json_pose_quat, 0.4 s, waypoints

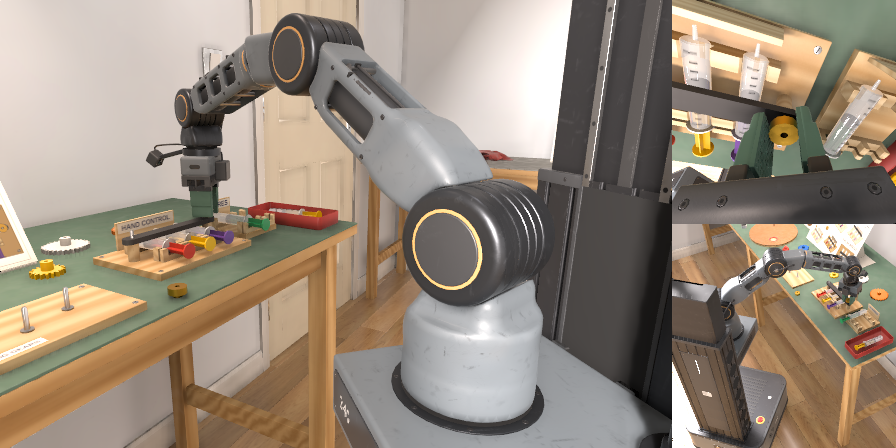R 315 -525 68, 0 0 -100, -31 -95 0, 25. Base. Camera 325 390 259, -28 -93 -24, -96 28 1
{"arm": {"position": [0.315, -0.525, 0.068], "rotation": [0.000, -0.987, 0.158, -0.001], "gripper": 0.025}, "base": [0.000, 0.000, 0.000]}

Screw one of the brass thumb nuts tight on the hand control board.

{"arm": {"position": [0.314, -0.525, 0.068], "rotation": [0.000, -0.899, 0.437, -0.001], "gripper": 0.041}}
